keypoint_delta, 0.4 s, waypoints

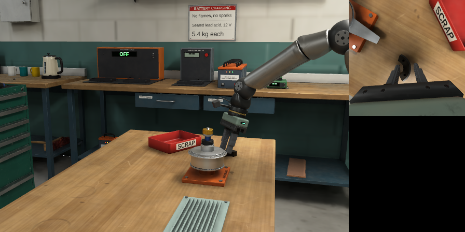R 185 378 1246, -28 96 -9, -32 0 95, 37. Camera 406, 0 21 98, 100 0 0

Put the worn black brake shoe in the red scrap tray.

R500512500500500500500500500
